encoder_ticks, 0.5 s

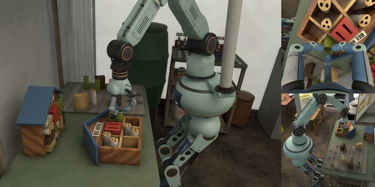R joints -38 35 98 -6 41 39, 396 322 125, -1 1 -100, 100 6 -1, 23, tips 0 -20 132, 17 9 132, -17 9 132. Torso joints 286. Base. Camera 407 1110 581, -11 -90 -43, -99 9 7
1619,2446,3165,1981,2520,2488,23,0,-20,132,17,9,132,-17,9,132,286,0,0,2048

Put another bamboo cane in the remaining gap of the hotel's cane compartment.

1620,2487,3166,1975,2477,2494,8,0,-19,131,15,8,131,-16,8,131,286,0,0,2048
